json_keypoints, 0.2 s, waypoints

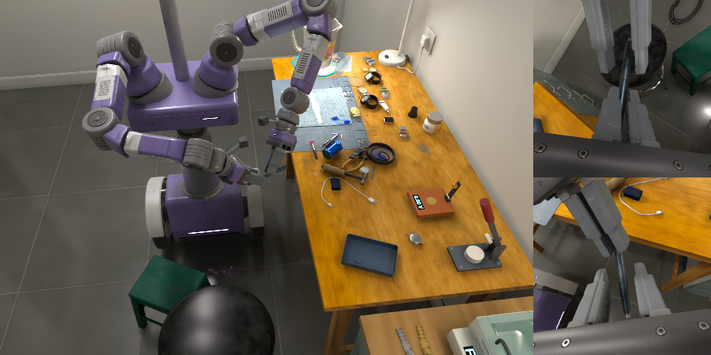R 448 224 134, -19 68 -71, 90 41 16, 32. L 422 270 131, 62 -42 -66, -78 -35 -52, 10. Camera 1274 181 1057, -66 6 -75, 11 99 -2
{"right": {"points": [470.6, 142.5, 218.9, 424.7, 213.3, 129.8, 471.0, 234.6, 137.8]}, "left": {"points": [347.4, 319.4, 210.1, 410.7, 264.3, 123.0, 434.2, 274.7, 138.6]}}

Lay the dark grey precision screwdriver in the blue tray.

{"right": {"points": [470.0, 141.5, 221.8, 424.2, 212.4, 132.8, 470.5, 233.7, 140.9]}, "left": {"points": [347.2, 319.6, 210.5, 414.3, 266.3, 125.9, 430.2, 273.4, 136.4]}}
